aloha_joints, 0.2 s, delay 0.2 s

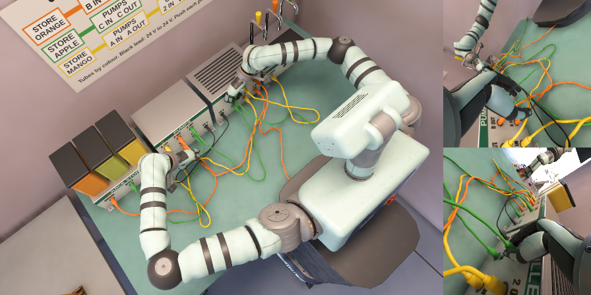R joints 84 40 -63 84 113 -67 -16, 558 0 118, 15 1 -99, 5 100 1, 14, tips 18 24 105, 19 51 106, 9 52 105. L joints 67 93 -59 108 150 -71 -52, 449 295 148, 12 -1 -99, 1 100 -1, 39, tips 13 -14 105, 17 -65 105, 3 -65 105. Torso joints 210. Base. Camera 45 357 1104, 36 -17 -92, -64 -76 -10
[1.167, 1.631, -1.024, 1.882, 2.619, -1.241, -0.914, 0.48, 0.013, -0.014, 0.105, 0.017, -0.065, 0.105, 0.003, -0.065, 0.105, 1.467, 0.704, -1.108, 1.462, 1.974, -1.166, -0.273, 0.18, 0.018, 0.024, 0.105, 0.019, 0.051, 0.106, 0.009, 0.052, 0.105, 0.210, 0.000, 0.000, 0.000]

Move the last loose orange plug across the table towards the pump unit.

[1.167, 1.632, -1.024, 1.883, 2.618, -1.241, -0.913, 0.48, 0.014, -0.014, 0.105, 0.017, -0.065, 0.106, 0.003, -0.065, 0.105, 1.492, 0.837, -1.122, 1.643, 1.907, -1.139, -0.054, 0.25, 0.014, 0.022, 0.104, 0.018, 0.056, 0.105, 0.005, 0.055, 0.105, 0.210, 0.000, 0.000, 0.000]
